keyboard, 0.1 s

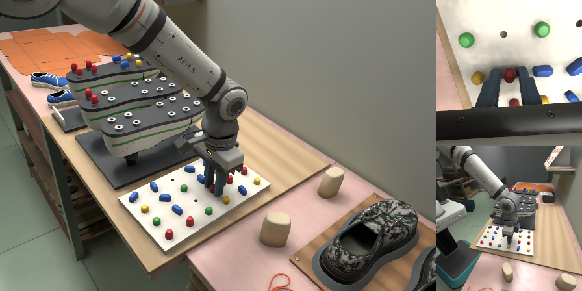R 37 516 553, 0 100 -1, -64 1 77, 24. Camera 558, 5 59 81, 100 -9 0

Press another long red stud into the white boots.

-
